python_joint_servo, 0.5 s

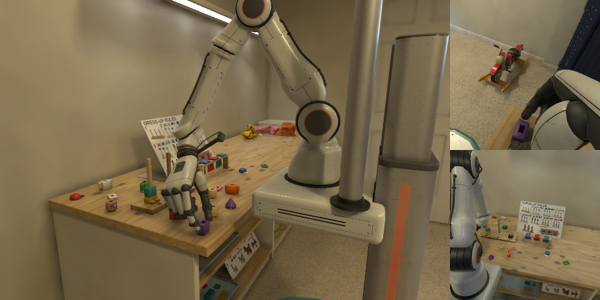R joints -15 25 129 -111 -64 83, 315 226 40, -38 -4 -92, -9 100 0, 27, tips 21 33 177, 21 100 178, 9 62 105, -14 57 94, -31 55 84. Torso joints 491. Base. Camera -113 870 415, 47 -86 -21, -88 -48 0
arm.servo_j([-0.265, 0.432, 2.258, -1.931, -1.116, 1.442])
arm.gripper.move(0.027)
arm.move_thumb(0.021, 0.033, 0.177)
arm.move_index(0.021, 0.100, 0.178)
arm.move_middle(0.009, 0.062, 0.105)
arm.move_ring(-0.014, 0.057, 0.094)
arm.move_little(-0.031, 0.055, 0.084)
torso.move(0.491)
base.move(0.000, 0.000, 0.000)

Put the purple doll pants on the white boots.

arm.servo_j([-0.265, 0.463, 2.258, -1.918, -1.092, 1.401])
arm.gripper.move(0.018)
arm.move_thumb(0.022, 0.038, 0.177)
arm.move_index(0.021, 0.092, 0.178)
arm.move_middle(0.009, 0.062, 0.106)
arm.move_little(-0.030, 0.056, 0.084)
base.move(0.000, 0.000, -0.001)
